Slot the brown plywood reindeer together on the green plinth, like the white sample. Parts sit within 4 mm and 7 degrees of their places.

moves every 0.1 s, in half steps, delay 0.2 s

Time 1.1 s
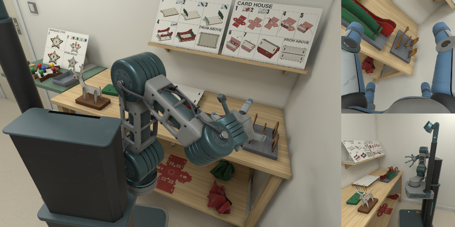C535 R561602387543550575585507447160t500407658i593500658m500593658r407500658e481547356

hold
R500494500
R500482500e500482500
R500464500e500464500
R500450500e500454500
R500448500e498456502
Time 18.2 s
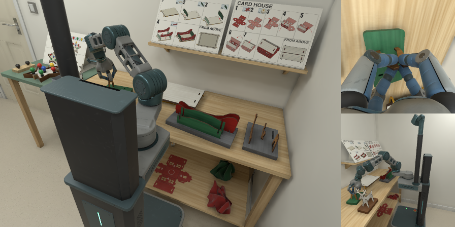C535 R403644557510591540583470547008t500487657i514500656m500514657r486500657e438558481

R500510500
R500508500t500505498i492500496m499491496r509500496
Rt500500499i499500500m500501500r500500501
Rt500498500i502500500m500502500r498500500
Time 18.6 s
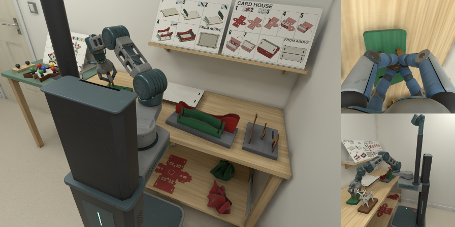C535 R403646557510591540583470547008t500487657i514500656m500514657r486500657e438559481

Rt500496500i504500500m500504500r496500500
Rt500489500i511500500m500510500r490500499
Rt500488500i512500500m500512500r488500499
R500500500t500492500i508500500m500508500r492500500
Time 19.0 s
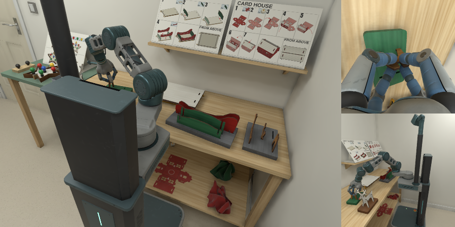C535 R403647557510591540583470547016t500483657i517500657m500518657r482500657e438559481

Rt500498500i503500500m500503500r497500500
Rt500501501r500500501
hold
hold
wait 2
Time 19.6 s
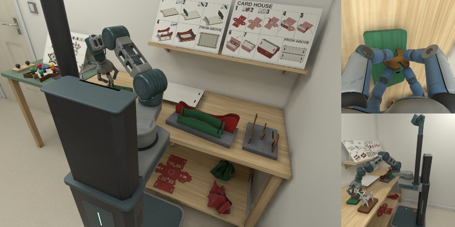C535 R403647557510591540583470547034t500474658i526500657m500527657r474500658e438559481

R502474500
R506448496
R529434483500502500500
R557436467
R580446456498502500500e576452461
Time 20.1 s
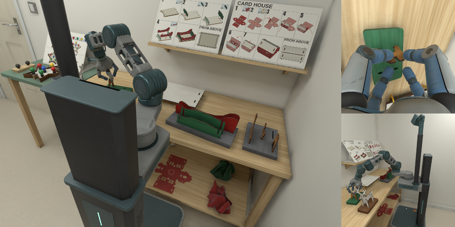C535 R404640556510591540583470547034t500474658i527500657m500527657r474500658e439557480

R590458450498502500500
R596470446498504498500
R596478446
R596484444
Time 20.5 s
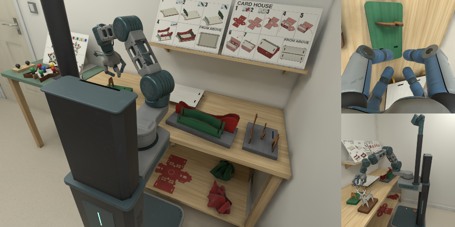C535 R420629547510591540584470546034t500474658i526500657m500527657r474500658e454546472

R598486444500502500500
R600488444500504500500
R598492444498504500500
R598494444
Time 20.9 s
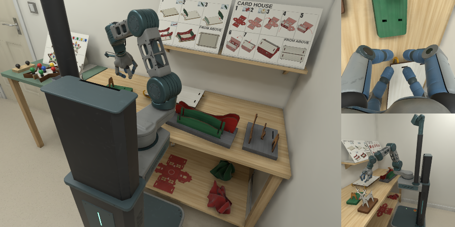C535 R440626535511591541584470544034t500474658i526500657m500527657r474500658e471538461

R598494446498502500500
R598496444498504500500
R598496444
R598498444498504498500
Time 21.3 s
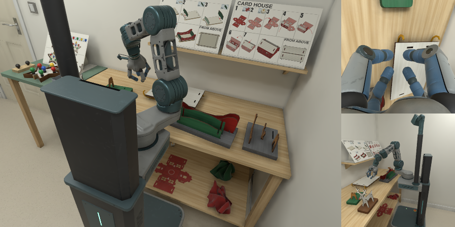C535 R461624523511591540585470543034t500474658i526500657m500527657r474500658e488532448

R598498446
R596498446498502500500
R596500444498504500500
R598500444
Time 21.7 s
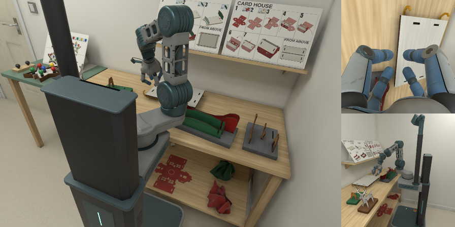C535 R481624511513591540586470541034t500474658i526500657m500527657r474500658e502530434

R598500446
R598502446498502500500
R596502444498504500500
R596502444500504500500
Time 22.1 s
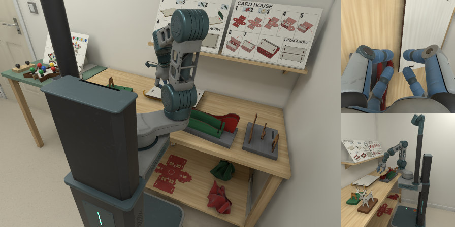C535 R501624500513591539587470540034t500474658i526500657m500527657r474500658e512530417

R598502446e499498432
R598502446500502500500e492496444
R598502444498504500500e490496454
R596504444
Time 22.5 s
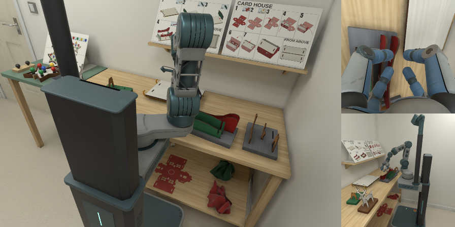C535 R522625488514591539588471538034t500474658i526500657m500527657r474500658e514530401

R598504444500502500500
R598504446502504500500
R598504446
R598504444
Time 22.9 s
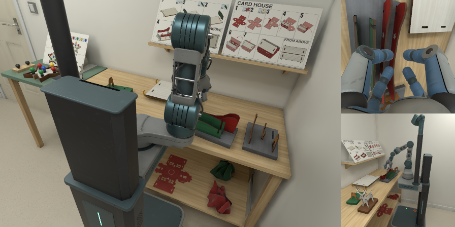C535 R542625476514591538588471537034t500474658i526500657m500527657r474500658e512530393

R598506444498502500500
R598506444498504500500e528504499
R596506444500504498500
R596506444
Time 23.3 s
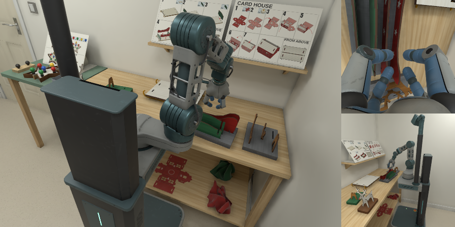C535 R562626464514591538589471536034t500474658i527500657m500527657r474500658e513530392

R596506446500504500500
R598506446
R598506444
R596506444500502498500
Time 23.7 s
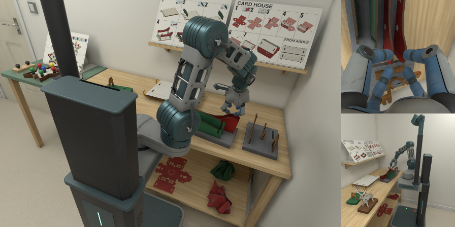C535 R583628453515591537590472534034t500474658i526500657m500527657r474500658e521531392

R596506446500504498500
R598506446
R598506444
R596506446500502500500e565540481
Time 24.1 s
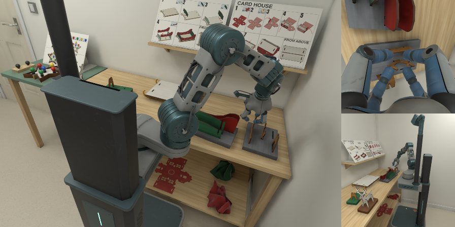C535 R603629441516591537590471532034t500474658i526500657m500527657r474500658e533535392

R594506446
R586504448500504498500
R574504459
R543502478
